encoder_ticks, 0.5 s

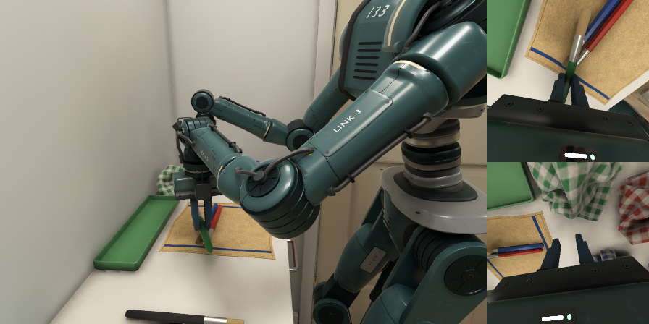R joints 31 6 -8 85 10 -115 3, 501 -222 867, -1 0 -100, 9 -100 0, 30. L joints 47 17 -63 88 49 -97 -9, 449 59 842, 0 0 -100, -92 -39 0, 14. Torso joints 448. Base. Camera 278 697 1208, 11 -94 -32, -99 -12 0
2397,2116,1954,3014,2162,737,2087,30,2586,2245,1326,3047,2602,941,1945,14,448,0,0,2048

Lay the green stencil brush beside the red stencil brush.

2397,2116,1954,3014,2162,737,2087,30,2612,2136,1254,2979,2596,962,1810,10,448,0,0,2048
